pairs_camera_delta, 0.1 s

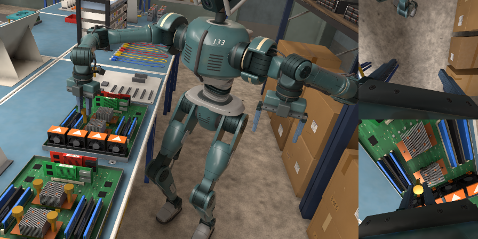R -350 -34 1129, -11 85 51, 93 27 -24, 24. L 288 39 919, -12 85 50, 93 27 -24, 110. Base. Camera 679, 12 -86 -50

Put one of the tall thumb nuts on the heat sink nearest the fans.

R: position x=+1 y=+13 z=+1 rotation rx=-0.2 ry=-2.2 rz=-1.5 grip=-23 | L: position x=+0 y=+0 z=+0 | base forward=+0 left=+0 turn_left=+0.0
